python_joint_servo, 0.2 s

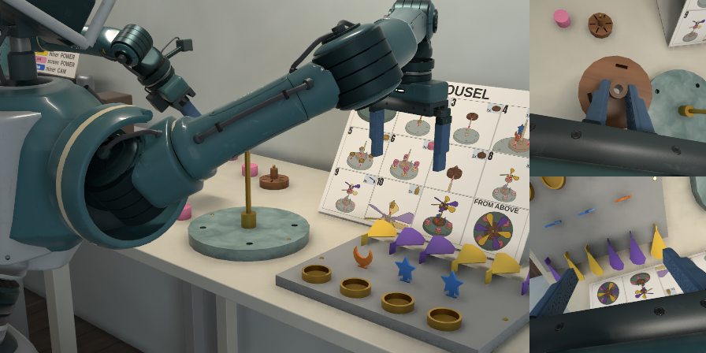R joints 130 45 -122 81 -63 93 -151, 505 -308 178, 0 0 -100, 0 100 0, 110. L joints 128 54 -110 128 -100 66 -118, 461 167 160, 60 -15 -78, -25 -97 -2, 21. Torso joints 263. Base. Camera -432 -1010 496, 64 71 -29, 74 -67 -1
right.servo_j([2.269, 0.784, -2.129, 1.407, -1.101, 1.625, -2.643])
right.gripper.move(0.110)
left.servo_j([2.232, 0.946, -1.925, 2.228, -1.746, 1.154, -2.058])
left.gripper.move(0.021)
torso.move(0.263)
base.move(0.000, 0.000, 0.000)

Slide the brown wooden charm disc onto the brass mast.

right.servo_j([2.270, 0.784, -2.128, 1.406, -1.100, 1.626, -2.643])
left.servo_j([2.261, 0.834, -1.844, 2.175, -1.605, 1.117, -2.172])
left.gripper.move(0.000)
